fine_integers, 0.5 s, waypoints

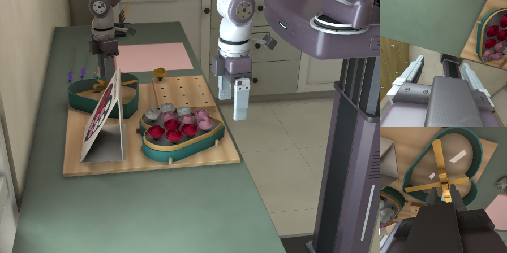R 590 -268 109, -1 1 -100, 38 -92 -1, 34. L 318 250 241, -1 0 -100, 10 -100 0, 94. Base. Camera 586 1282 769, -14 -86 -48, -99 16 1
59012,-26779,10864,-30739,-6096,184,3379,31751,24972,24052,31365,1546,-182,9400,0,0,0

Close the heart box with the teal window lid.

59303,-26987,10141,-30784,-6179,51,3380,31710,25013,24048,31359,1547,-183,9400,6,2,1
